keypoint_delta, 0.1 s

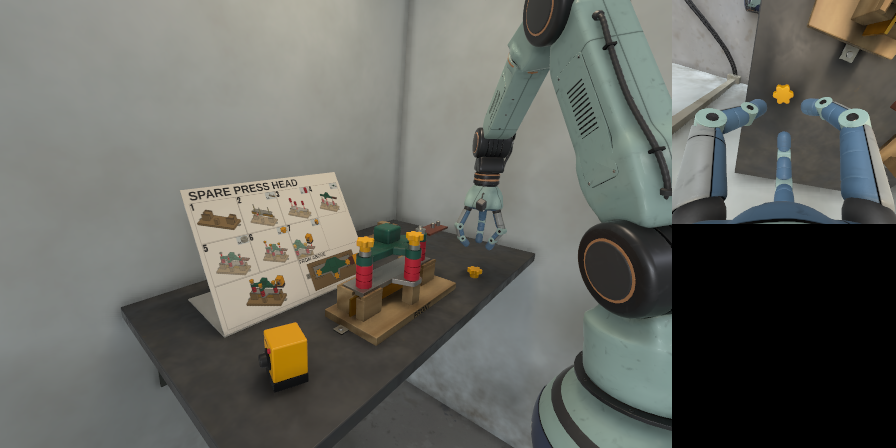R 376 289 815, 0 100 -1, -54 1 84, 46, tips 0 -31 146, 27 15 146, -27 15 147. Base. Camera 391, 0 29 96, 100 -1 0

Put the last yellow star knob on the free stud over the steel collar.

R503529503499500506502500497i500499500m500500500 B500500500
